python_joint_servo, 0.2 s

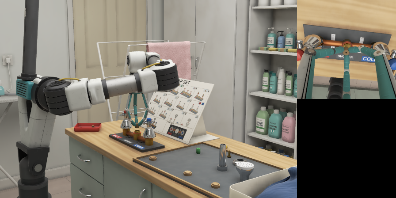R joints 109 36 -91 102 -79 94 4, 486 -64 970, 0 0 -100, -45 -89 0, 11, tips 0 -13 198, 9 6 199, -10 7 199. Torso joints 273. Base. Camera -575 -1607 1430, 58 79 -18, 81 -59 -1
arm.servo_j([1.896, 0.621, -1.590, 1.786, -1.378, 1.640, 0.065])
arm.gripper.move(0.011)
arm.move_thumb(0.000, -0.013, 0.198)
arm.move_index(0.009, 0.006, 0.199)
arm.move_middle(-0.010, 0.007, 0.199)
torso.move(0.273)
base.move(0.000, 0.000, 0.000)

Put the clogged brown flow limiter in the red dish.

arm.servo_j([1.952, 0.542, -1.548, 1.738, -1.312, 1.694, 0.102])
arm.gripper.move(0.000)
arm.move_thumb(0.000, -0.005, 0.196)
arm.move_index(-0.003, -0.002, 0.194)
arm.move_middle(0.000, -0.001, 0.195)
